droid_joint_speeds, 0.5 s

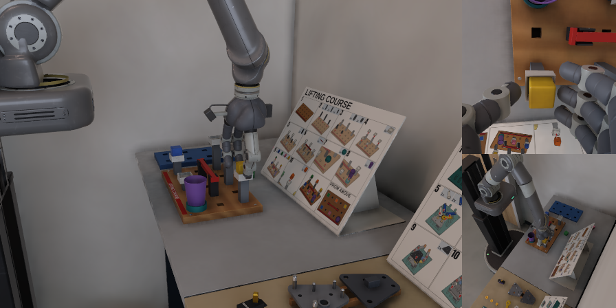R joints -2 36 -10 121 16 32 -125, 506 -34 922, -1 9 -100, 3 100 9, 43, tips 0 -34 176, 30 32 178, 0 33 178, -30 32 178. Torso joints 861. Base. Camera 165 -952 1282, 30 90 -32, 95 -32 -1

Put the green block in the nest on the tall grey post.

[-0.19, -0.01, -0.11, -0.18, -0.07, 0.20, 0.13, 0.71, 0.000, 0.000, 0.000, 0.000, 0.000, 0.000, 0.000, 0.000, 0.000, 0.000, 0.000, 0.000, -0.001, 0.000, 0.000, 0.000]
